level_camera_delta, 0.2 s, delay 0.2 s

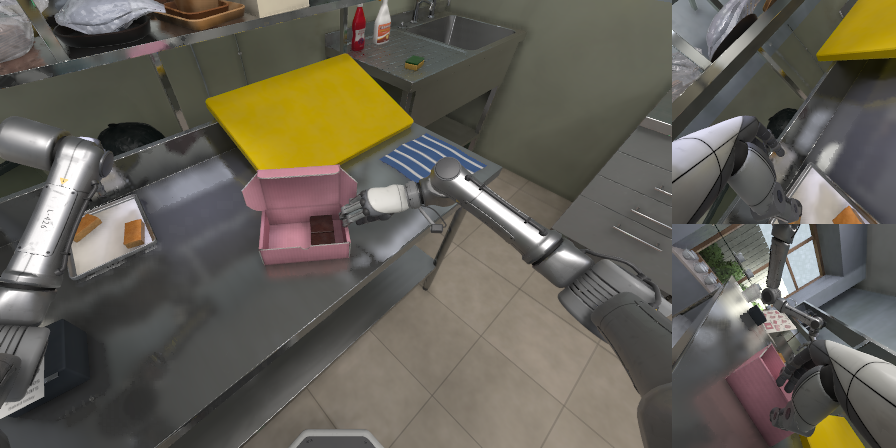R 45 560 498, -58 78 23, -81 -50 -32, 30, tips 15 28 134, 26 73 135, 7 73 136, -10 44 71. L -565 467 556, -20 97 12, 31 18 -94, 43, tips 12 -10 134, 16 -92 136, 7 -47 80, -11 -43 71. Base. Head 0 49. Camera 1478, 0 75 66, 100 0 0

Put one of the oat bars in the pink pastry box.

R500504500500500499498t500500500i500497500m500500500r500500500 L519563471493496483501t500500500i500500500m500500500r500500500 B500500500 E501500
